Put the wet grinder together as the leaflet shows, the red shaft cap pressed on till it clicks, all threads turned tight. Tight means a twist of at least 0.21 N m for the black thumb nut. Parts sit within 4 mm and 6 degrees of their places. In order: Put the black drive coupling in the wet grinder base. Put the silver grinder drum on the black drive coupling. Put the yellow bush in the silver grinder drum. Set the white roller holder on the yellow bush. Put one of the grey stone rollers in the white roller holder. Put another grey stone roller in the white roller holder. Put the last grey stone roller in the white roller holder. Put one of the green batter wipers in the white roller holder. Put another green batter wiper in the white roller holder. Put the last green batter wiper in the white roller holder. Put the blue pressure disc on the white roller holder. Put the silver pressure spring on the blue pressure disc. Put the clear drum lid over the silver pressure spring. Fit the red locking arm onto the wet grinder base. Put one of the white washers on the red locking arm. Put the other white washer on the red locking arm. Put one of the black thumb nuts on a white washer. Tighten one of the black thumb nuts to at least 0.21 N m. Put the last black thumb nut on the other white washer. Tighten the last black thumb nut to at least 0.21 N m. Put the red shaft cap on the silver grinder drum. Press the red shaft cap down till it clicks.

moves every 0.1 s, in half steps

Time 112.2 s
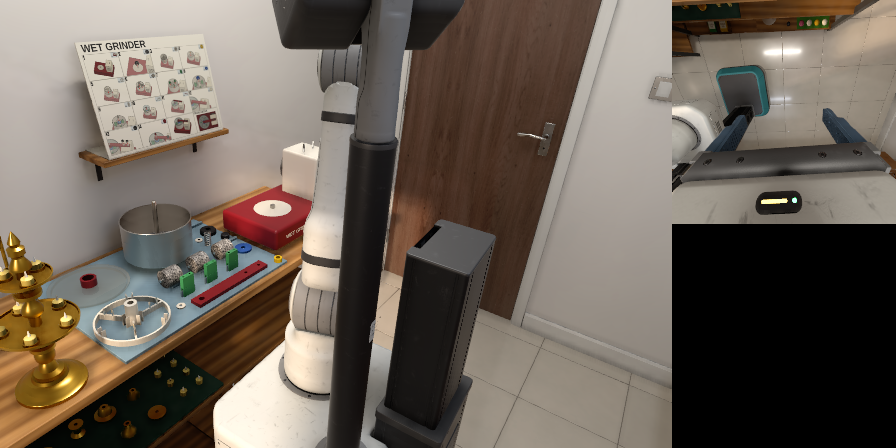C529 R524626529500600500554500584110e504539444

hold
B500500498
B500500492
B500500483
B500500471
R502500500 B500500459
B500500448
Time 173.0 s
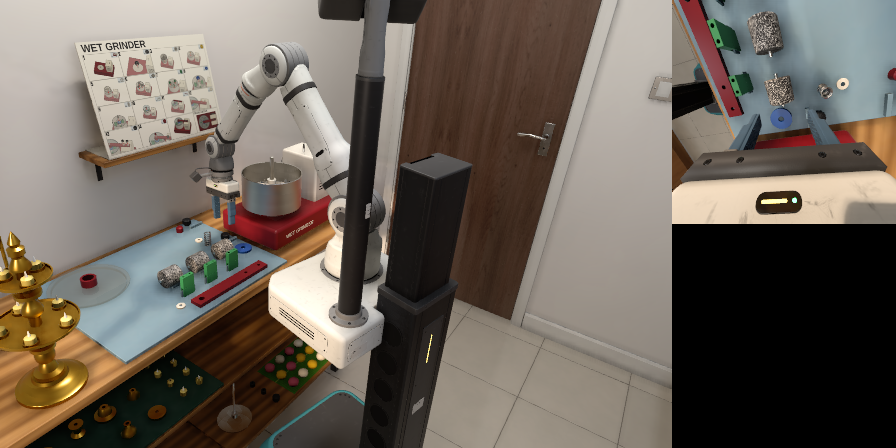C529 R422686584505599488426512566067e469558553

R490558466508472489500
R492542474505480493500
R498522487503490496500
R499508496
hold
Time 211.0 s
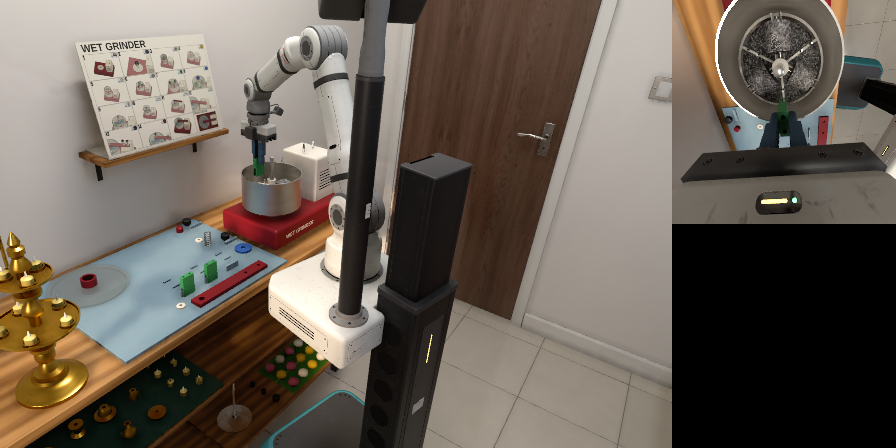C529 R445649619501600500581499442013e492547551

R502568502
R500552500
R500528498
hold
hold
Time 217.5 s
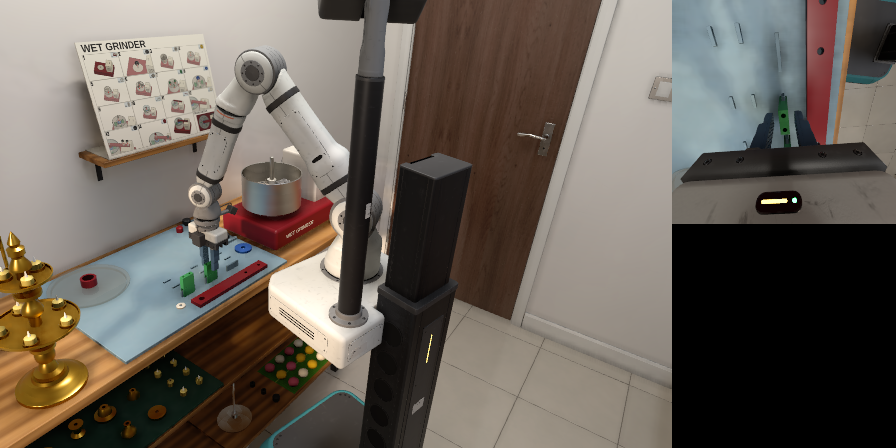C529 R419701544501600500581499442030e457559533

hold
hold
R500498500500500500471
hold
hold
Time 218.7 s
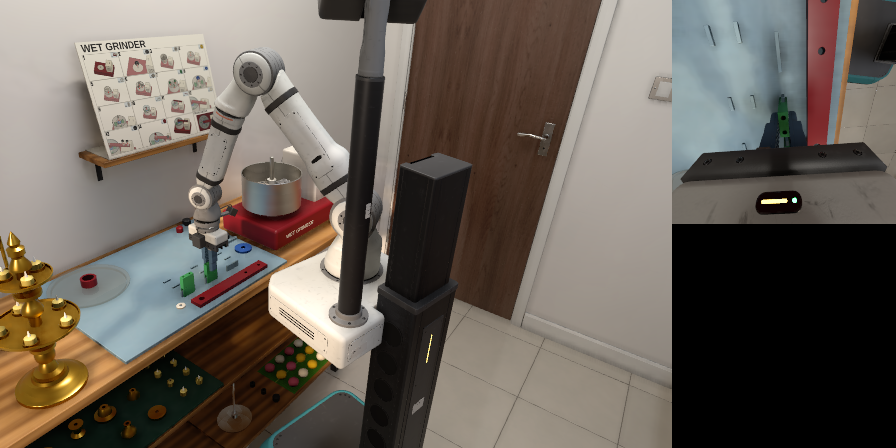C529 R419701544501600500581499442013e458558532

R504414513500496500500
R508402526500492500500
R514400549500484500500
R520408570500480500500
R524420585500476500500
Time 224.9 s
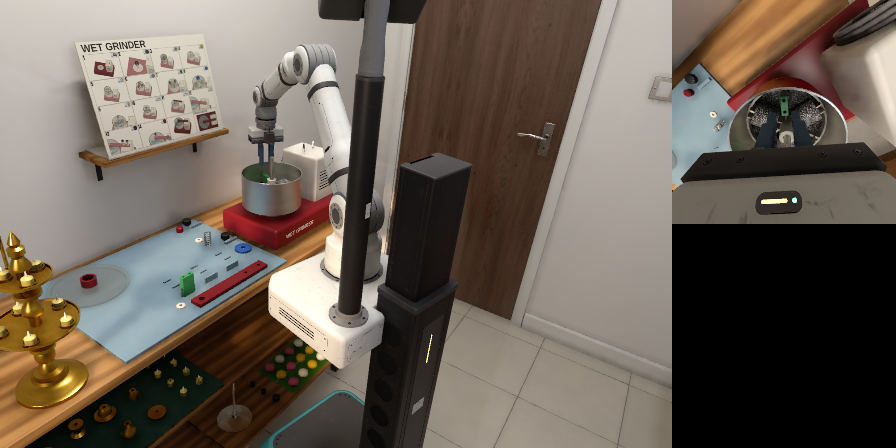C529 R447657645500600500590500543022e487559571

R473456447500472500500
R465476431500464498503
R463492422500460500500
R465502421500460500500
R469508422500460500500
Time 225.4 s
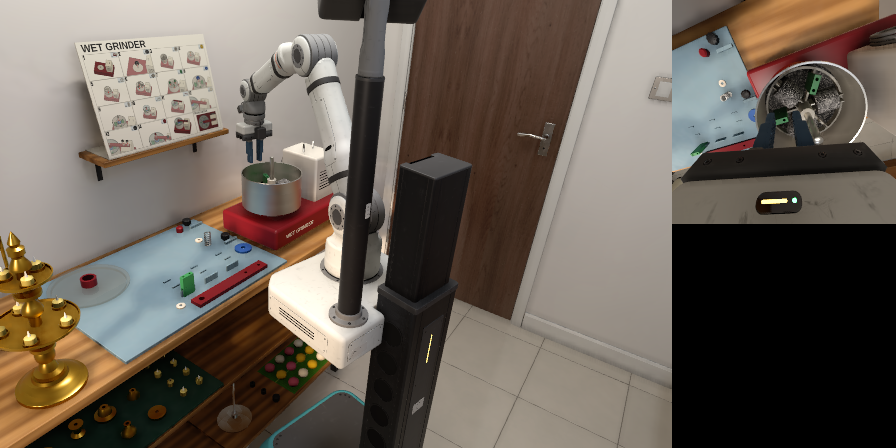C529 R439651628500600500574500568025e487552559

R469512420498460500500
R470516418498460500500
R472518418500460500500
R474522418500460500500
R473524420500462500503
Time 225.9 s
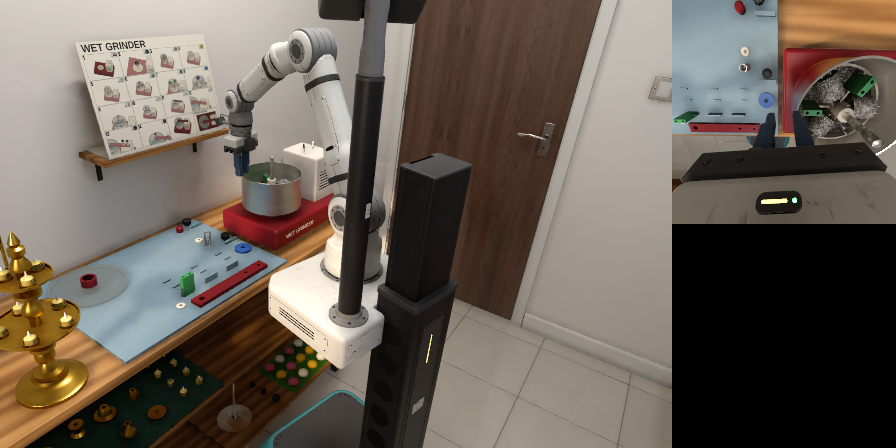C529 R432655608501600500546499589025e486548549

R473528420498462500500
R473530420498460500500
R475530421500460502500
R475532423500460502500
R475534423500460500500
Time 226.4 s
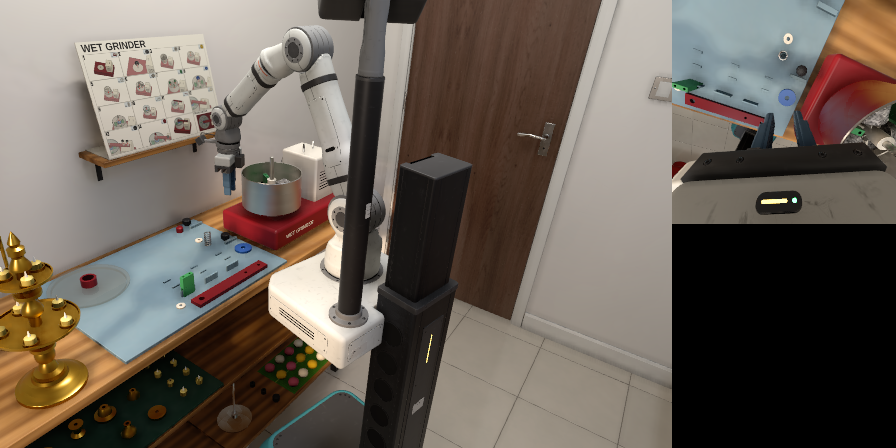C529 R426662588500600500513500599028e483547542

R475536423498460500500
R475536421498460500500
R475534421500460500503
R475534421500460500500
R475534421500460500500
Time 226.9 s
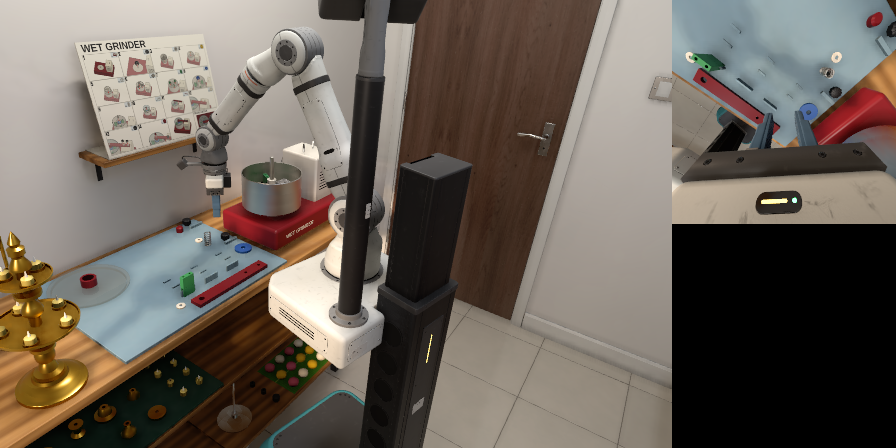C529 R419671568501600500478500597031e477547536

R475534423498460502500
R475536423498460500500
R475536423500460500500
R475536423500460500500
R477538421500460500500
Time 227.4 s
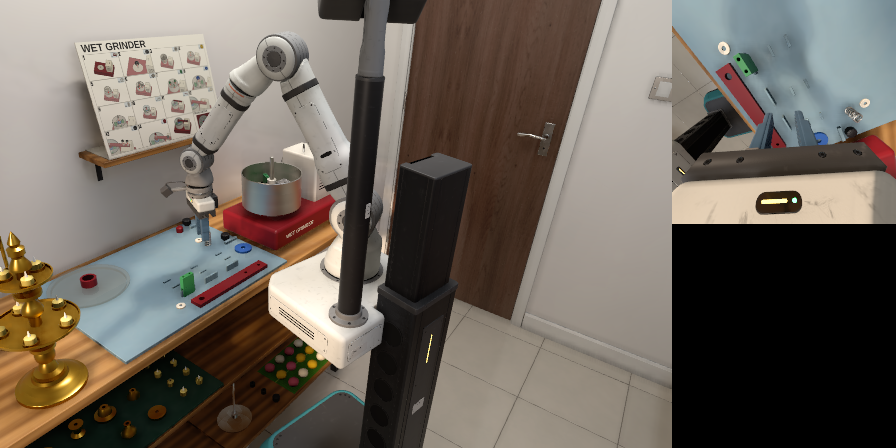C529 R413680548501600501445500584031e469550530

R475538421498462500500
R475538423498462502500
R476536427498462502500
R482532440500468500500
R485524455500478500500
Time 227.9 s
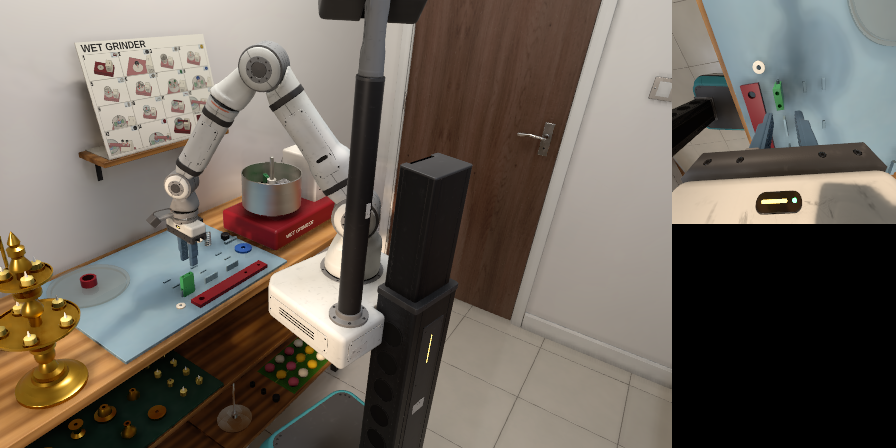C529 R408690530501600500421501562031e460555523

R492514476500488500500
R497504491
hold
hold
R500512500
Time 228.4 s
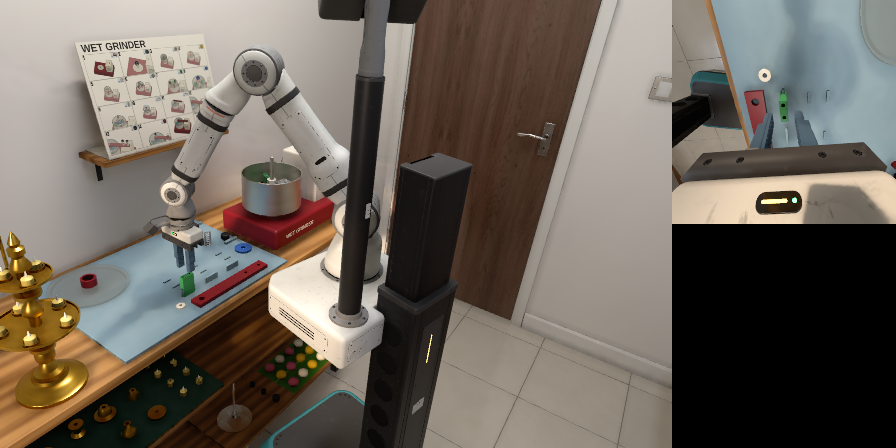C529 R407692527501600500418501558031e458556521

R500526500
R500538500
R500540500
R502536500
R500528500
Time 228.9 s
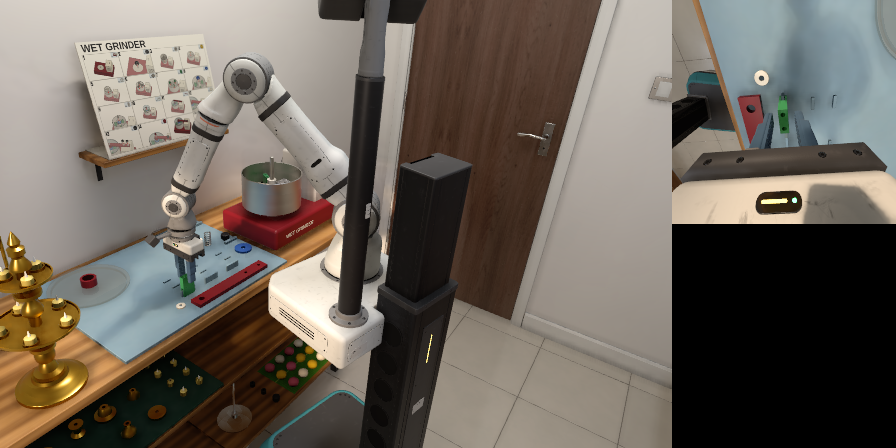C529 R407701527501600500418501558031e452561522

R500516500
hold
hold
R502500500500500502470
hold
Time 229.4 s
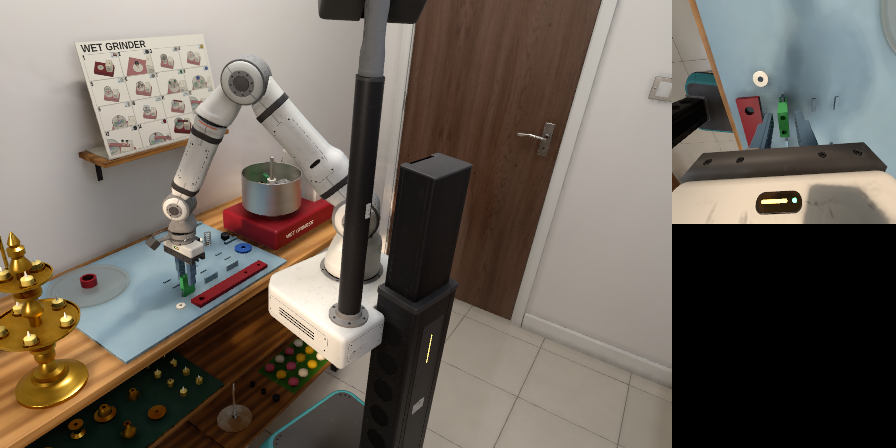C529 R407702527500600500418500558031e451562522

hold
hold
hold
hold
hold
hold
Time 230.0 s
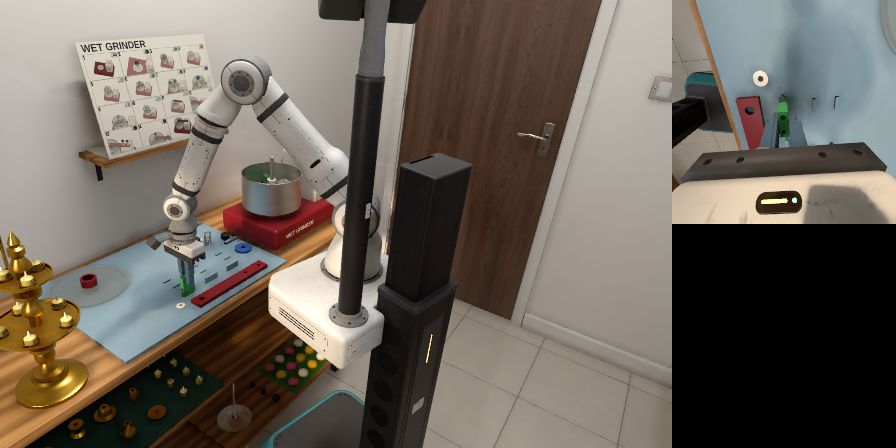C529 R407702527500600500418500558013e451562522

R500472500
R500444502
R506416511500504500500
R518408525500508500500
R530410548500514498500
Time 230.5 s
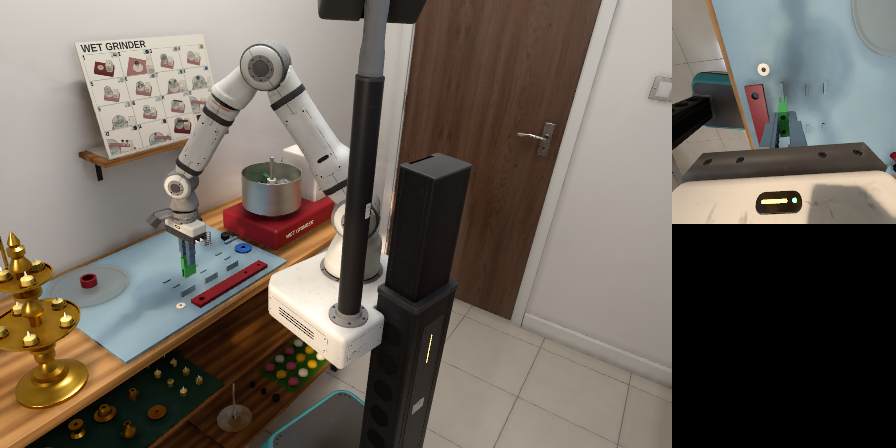C529 R409686530500600500420500560013e462554522

R543418568500520498500
R551430582500524500500
R556440589500526500500
R557446591500528500500
R557448593500528498500
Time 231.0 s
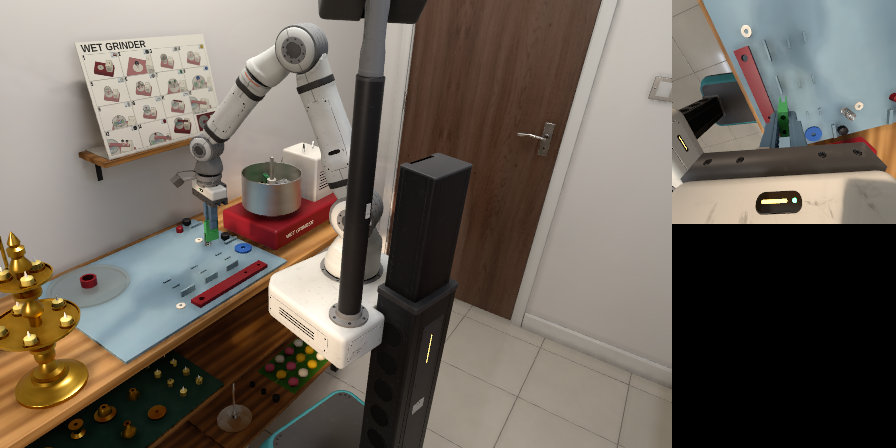C529 R422669551500600499436500576013e481544528

R559450593500528498500
R559452593502528498500
R559454593502528498500
R559454595502528498500
R559454595500528500500
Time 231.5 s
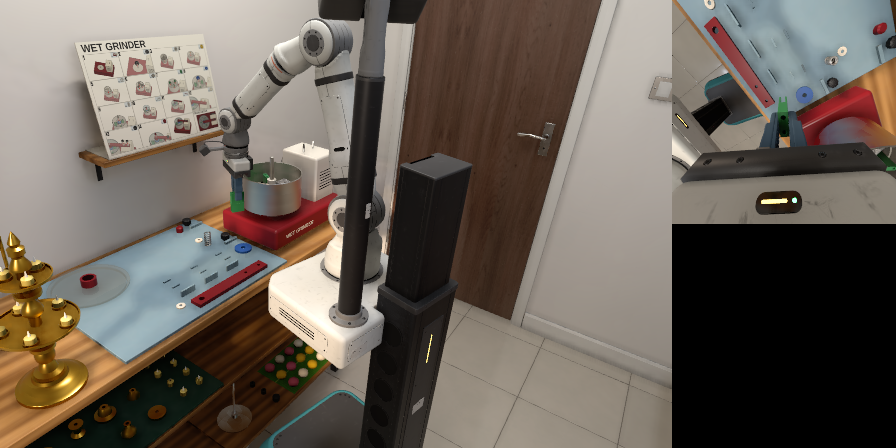C529 R436657574500600500456501590013e494541531

R559456595500528500500
R561456596500528498500
R558456597502528498500
R558458597502528498500
R558460597500528498500
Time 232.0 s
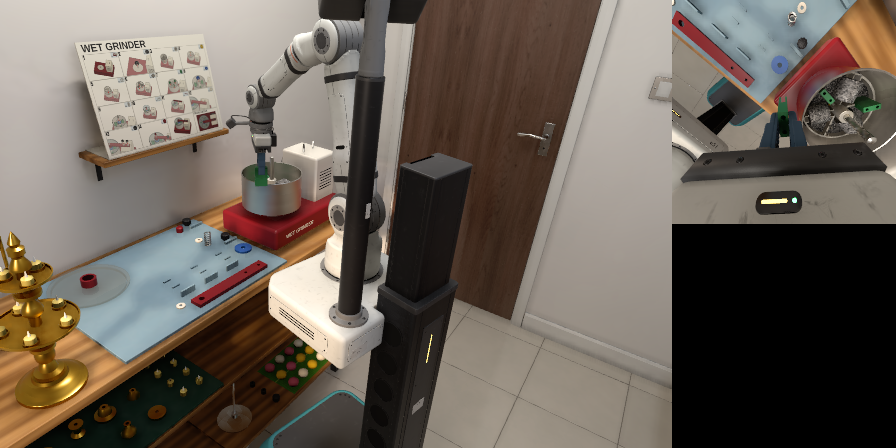C529 R451646598500600499479501598013e500540535

R560464600500528498500
R560468602500528500500
R560478602502528500500
R558492597502528500500
R550516584500524498500
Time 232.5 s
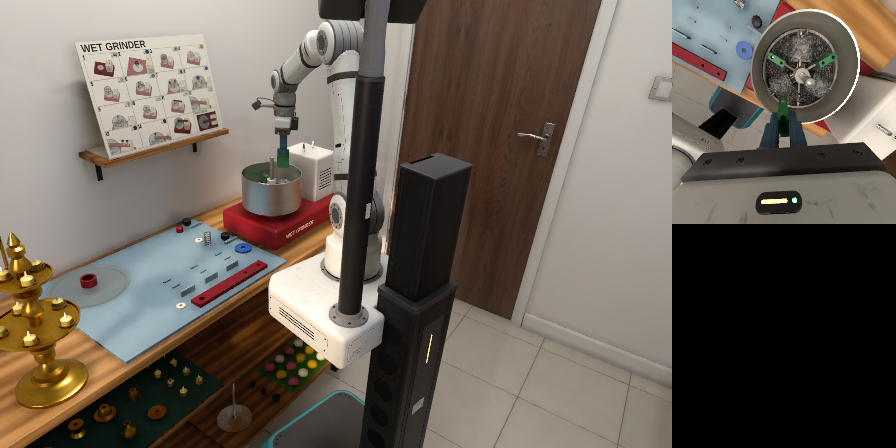C529 R466641623500600499503501600013e502543546

R538538563500518498500
R522562538502510498500
R509574516
R502570502
R500552500500500500500
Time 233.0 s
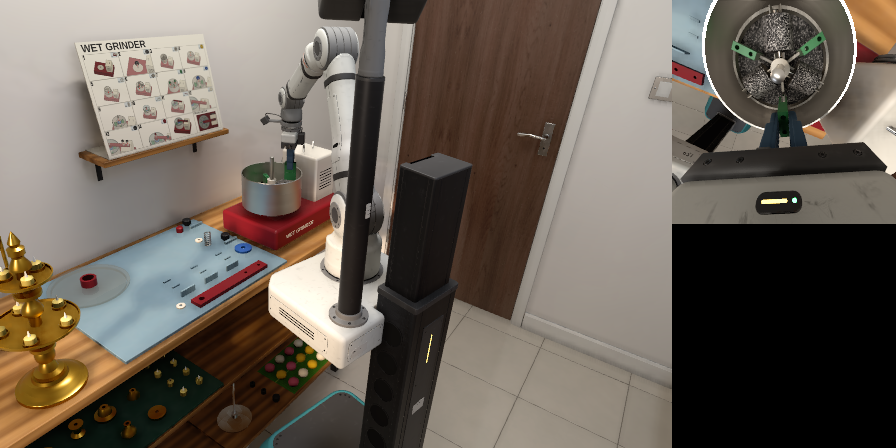C529 R470656630501600500509500600013e500547557

R500528498
R500510498
hold
hold
R500512500
R500522500
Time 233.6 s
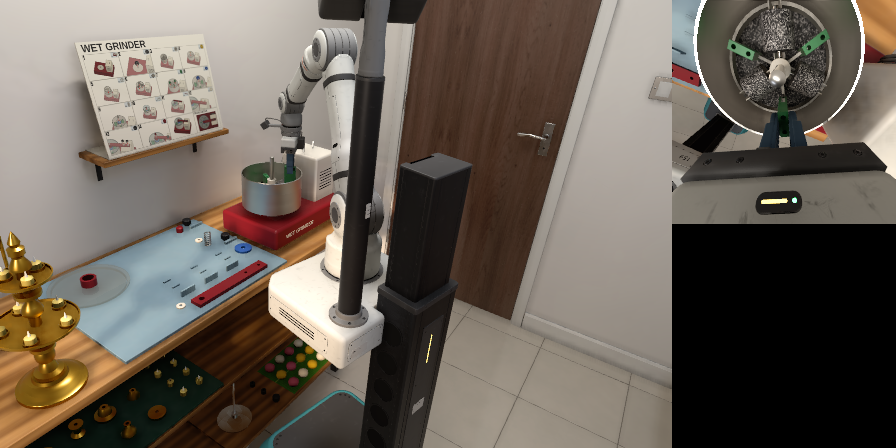C529 R470659630501600500510500600013e499549559

R500528500
R498526500
R500526498
R500526498
R500526500
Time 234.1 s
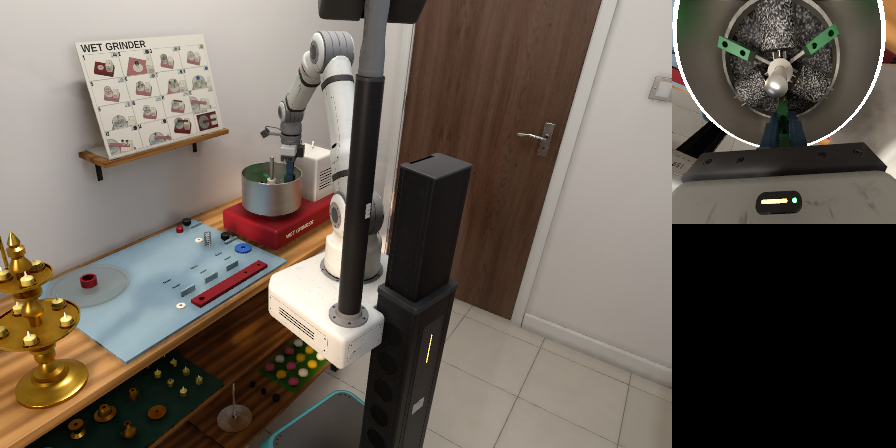C529 R470666630501600500510500600013e498551562

R500526500
R500526500
R500524500
R500522500
R500520500
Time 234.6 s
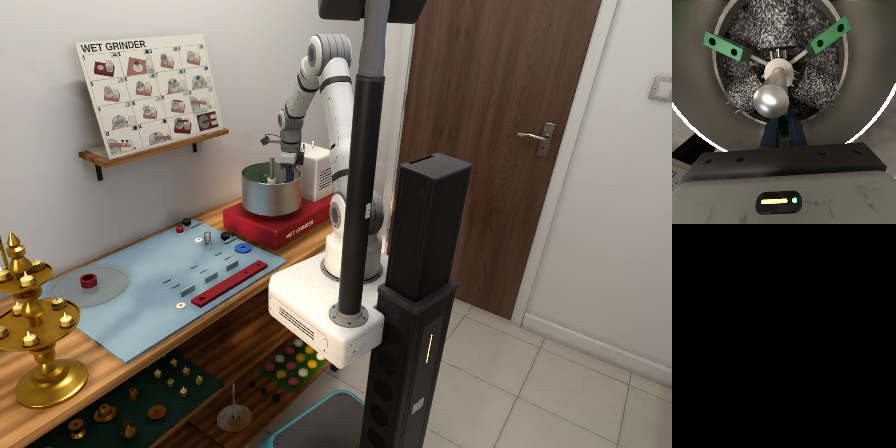C529 R470672630501600500510500600013e496553565

hold
hold
hold
hold
R500500500
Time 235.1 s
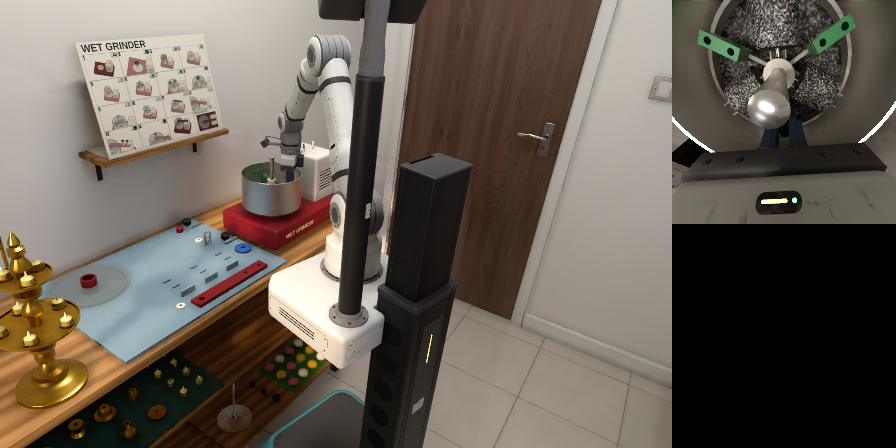C529 R470674630501600500509500600013e496553566

R500500500500500500510
R500500500500502500509
hold
R500500500500500500500
hold
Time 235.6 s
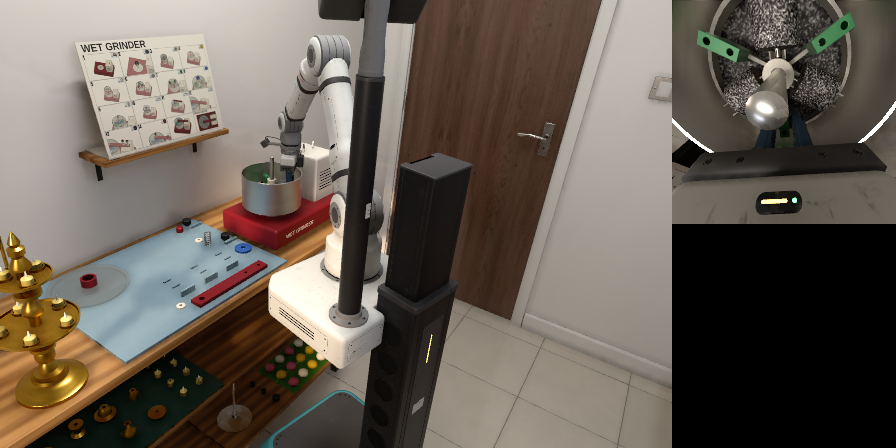C529 R469674630501600500510500599022e496553566

hold
R500474500
R500446500
R500420498
R499414496500500500506
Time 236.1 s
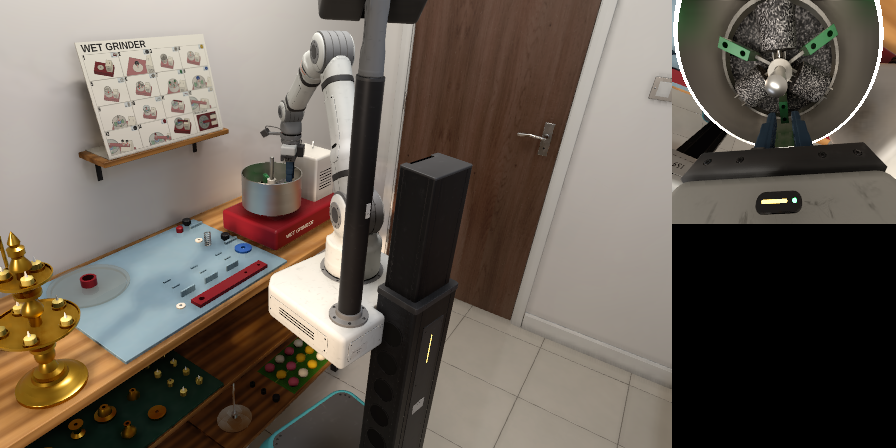C529 R470663630501600500510500600022e498550562

R493422484
R481438466500500500515
R466460437
R452476417500500500514
R444492403
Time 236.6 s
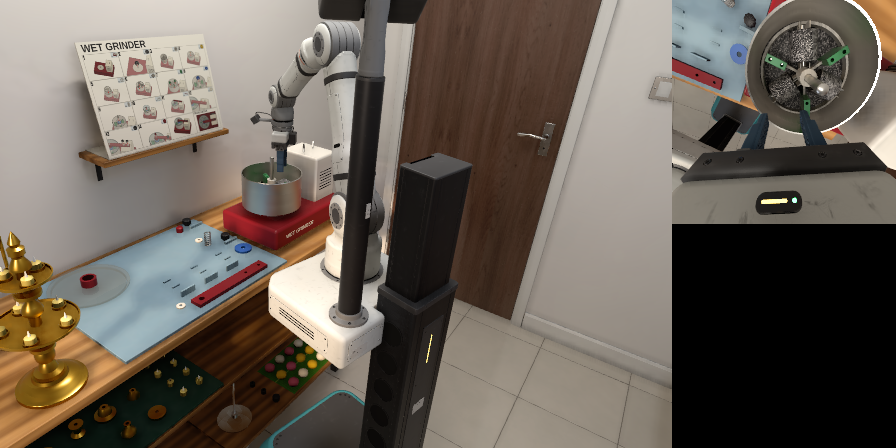C529 R462651616501600500510500600045e500544549

R440500398498498500509
R443512397
R442524401498498502509
R444542415500500502500
R446560434500500502508
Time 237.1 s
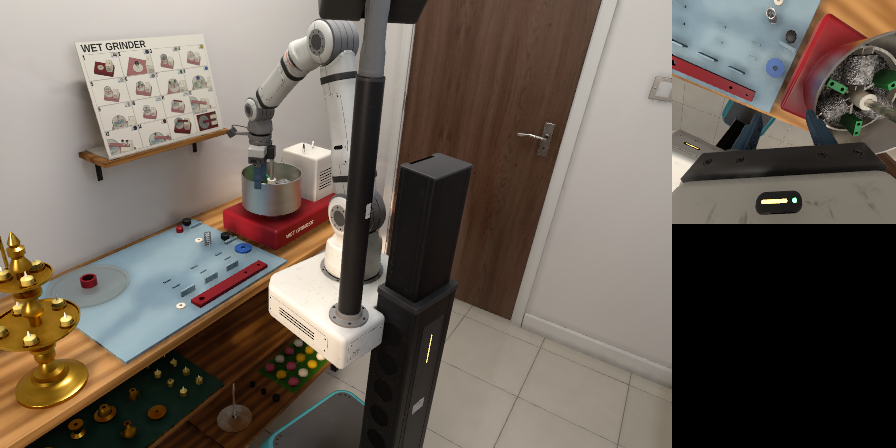C529 R448657592501600500509500600067e498541538

R455586458
R459604477
R465612494
R467612502
R472606507
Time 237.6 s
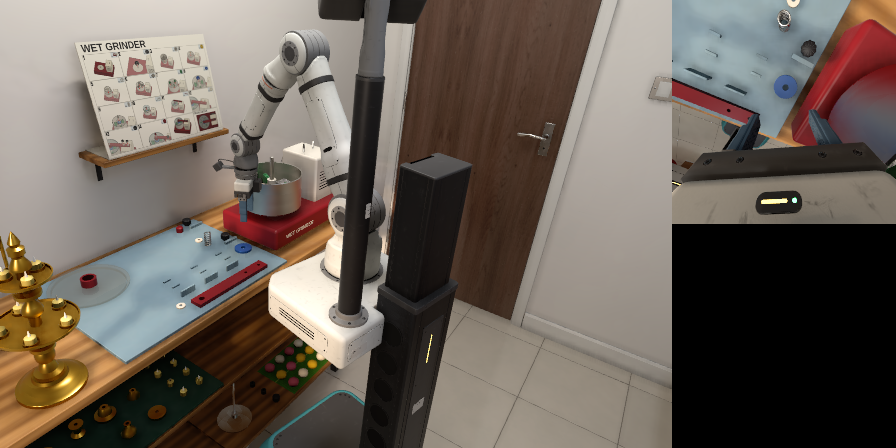C529 R438683589500600500509500600071e481549549

R476598508500500500500
R483576507
R489554506
R495526503
R500510502
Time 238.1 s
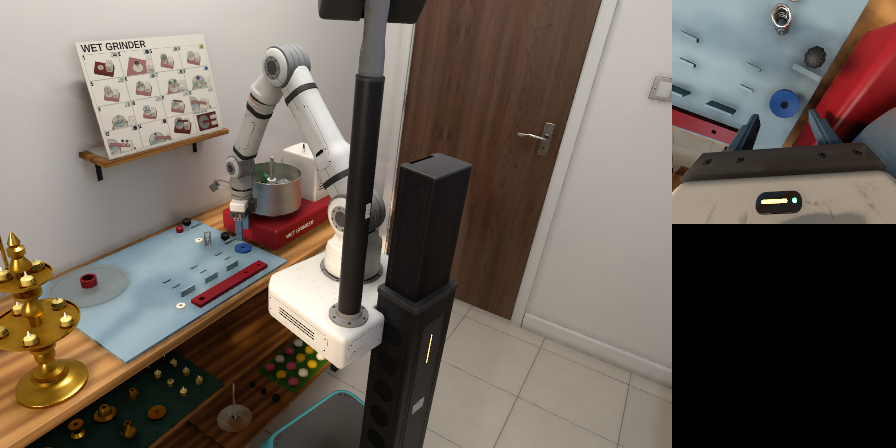C529 R435698590501600499509500600071e470560558

hold
hold
R500516500
R500534500
R500552500
R500556500
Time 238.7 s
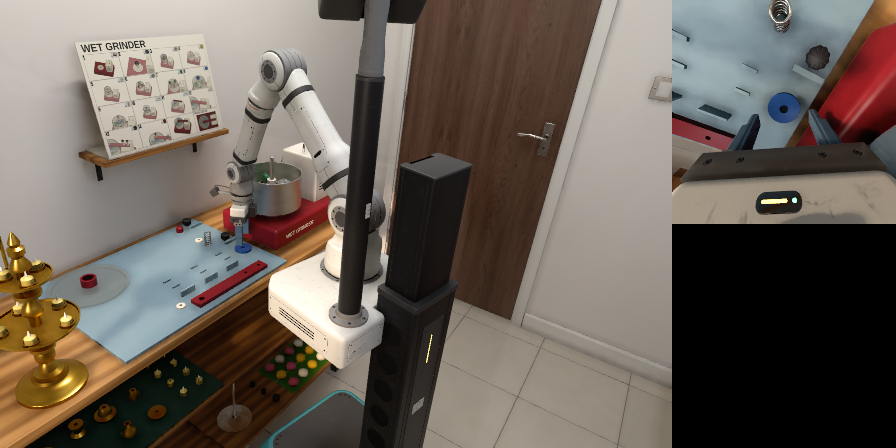C529 R435704590500600500509500600071e467563561

R502550498
R500538500
R500520500
hold
hold
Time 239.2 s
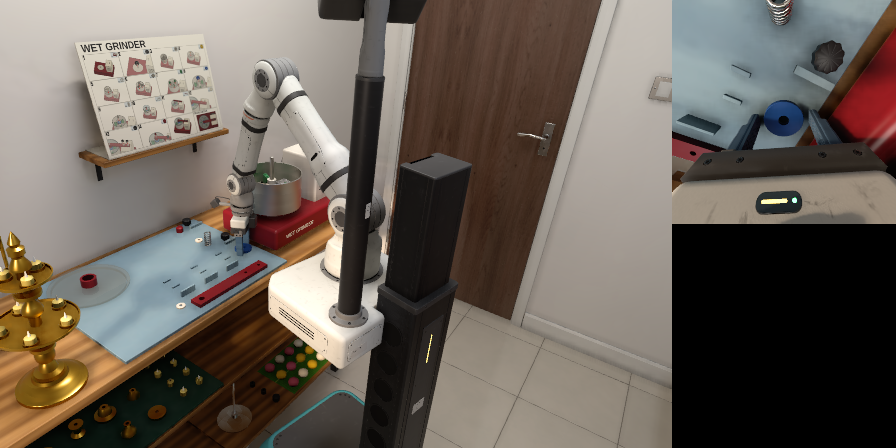C529 R435712590500600500509500600071e463569565

R500500500500502500460
R500500500500502500460
R500500500500500500460
R500498500500500500460
R500500500500500500490
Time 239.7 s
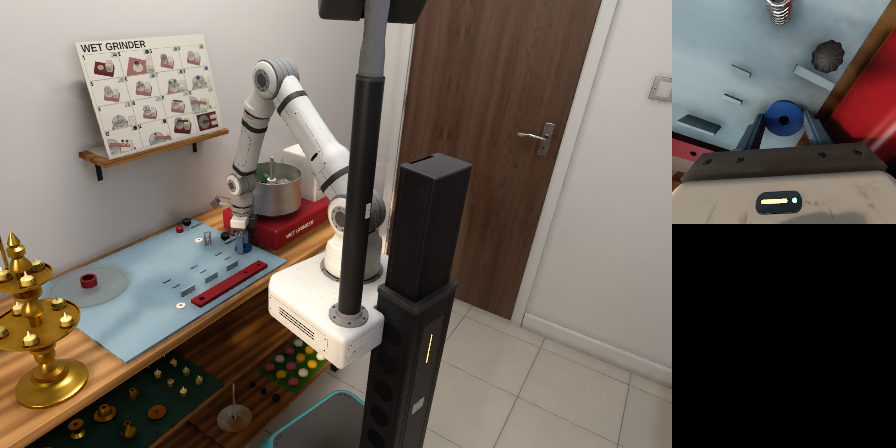C529 R435712590500600500510500600055e463569565

R500500500500500500490
R500500500500500500490
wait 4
R502474498
R500446498
R501414496
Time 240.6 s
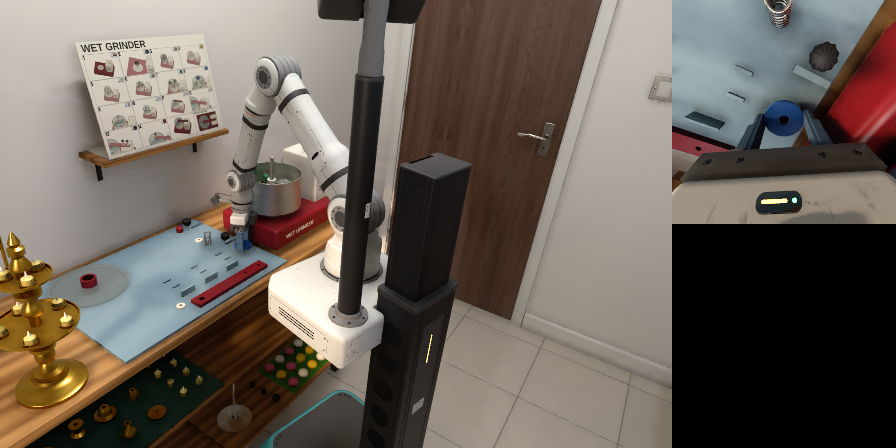C529 R435707590500600500510500600055e466565562

R501398494
R501388494
R503386496
R506386501
R508386510
